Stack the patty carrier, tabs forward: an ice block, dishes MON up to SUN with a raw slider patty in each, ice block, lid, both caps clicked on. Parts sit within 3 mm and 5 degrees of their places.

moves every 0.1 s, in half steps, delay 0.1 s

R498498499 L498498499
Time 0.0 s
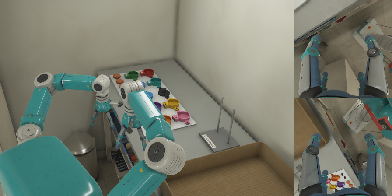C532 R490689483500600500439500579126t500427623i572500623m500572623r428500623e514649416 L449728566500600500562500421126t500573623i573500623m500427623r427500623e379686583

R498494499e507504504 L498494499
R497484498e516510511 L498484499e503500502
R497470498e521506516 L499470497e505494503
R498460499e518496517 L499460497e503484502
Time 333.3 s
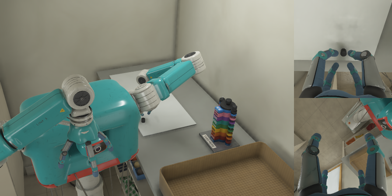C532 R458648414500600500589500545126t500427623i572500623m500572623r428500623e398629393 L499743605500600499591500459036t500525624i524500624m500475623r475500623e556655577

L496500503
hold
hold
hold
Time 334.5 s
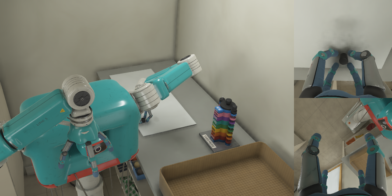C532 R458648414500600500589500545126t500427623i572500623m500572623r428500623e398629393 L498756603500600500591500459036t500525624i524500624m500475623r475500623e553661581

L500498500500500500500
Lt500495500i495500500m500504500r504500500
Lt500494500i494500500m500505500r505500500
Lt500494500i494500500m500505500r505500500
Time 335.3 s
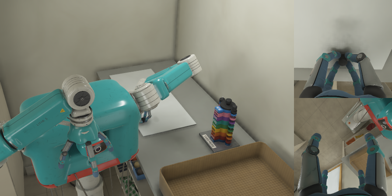C532 R458648414500600500589500545126t500427623i572500623m500572623r428500623e398629393 L498755603500600500591500459019t500515624i516500624m500482624r483500624e553661581

Lt500493496i489500494m500510495r509500495
Lt500482488i474500482m500526483r525500484
Lt500473479i463500467m500537469r536500470
Lt500472479i463500466m500539466r538500467
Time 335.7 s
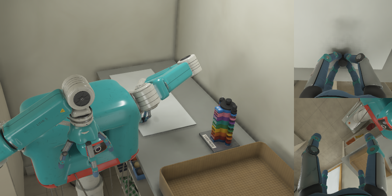C532 R458648414500600500589500545126t500427623i572500623m500572623r428500623e398629393 L498755603500600500591500459015t500512622i512500623m500484623r484500623e553661581

Lt500474481i465500469r538500467
Li466500470r539500466
Lt500476482m500539466
hold
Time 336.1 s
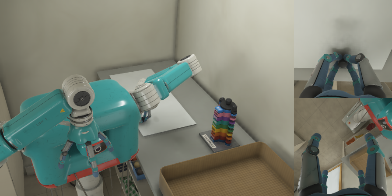C532 R458648414500600500589500545126t500427623i572500623m500572623r428500623e398629393 L498756603500600500591500459013t500510621i511500621m500484623r484500623e553661581

L500494500
L500474500
L503448499
L515422494i466499471m499539465r539499466
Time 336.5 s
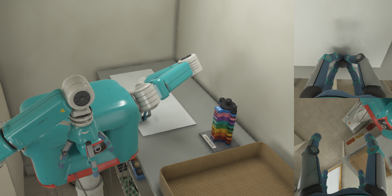C532 R458648414500600500589500545126t500427623i572500623m500572623r428500623e398629393 L498752603500600500591500459013t500511621i511500621m500484623r484500623e554660580

L532410488
L555416483i466499471m499539465r539499465
L573428476i466499471m499539466r539499465
L582434472i466499471m499539466r539499465
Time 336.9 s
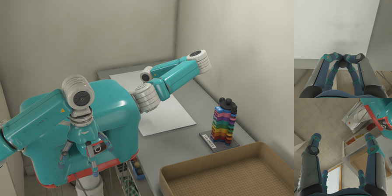C532 R458648414500600500589500545126t500427623i572500623m500572623r428500623e398629393 L507734600500600501591500459013t500511621i511500621m500484623r484500623e562650570

L584436473498502499500i466498472m498539466r539499466
L584438473t499476483i466498472m498539466r539498466
L584438473i466498471m498539465r539498465
L584436473i466498471m498539465r539498465
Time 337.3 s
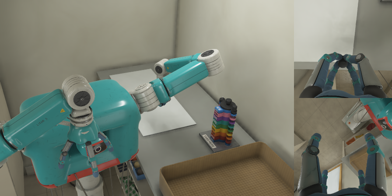C532 R458648414500600500589500545126t500427623i572500623m500572623r428500623e398629393 L527719594500600500591500459014t500511621i511500622m500484623r484500623e571638543

L584436473i467498471m498539465r539498465
L584438473i467498471m498539465r539498465
L583438475500502500500t499476483i467498472m498539465r539498465
L584438476t499477483i467498472m498539465r539498465
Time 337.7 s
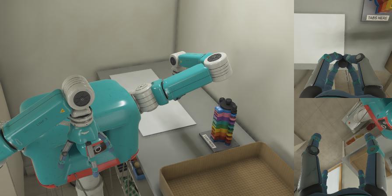C532 R458648413500600500589500545126t500427623i572500623m500572623r428500623e398629393 L546706588500600501591500458014t500511621i511500622m500484623r484500623e573634523

L585438474t499477483i467498472m498539465r539498465
L587444471t499477483i467498472m498539465r539498465
L590452470t499477484i467497473m498539465r539498465
L594462470498502499500t499477484i467497473m498539465r539498465
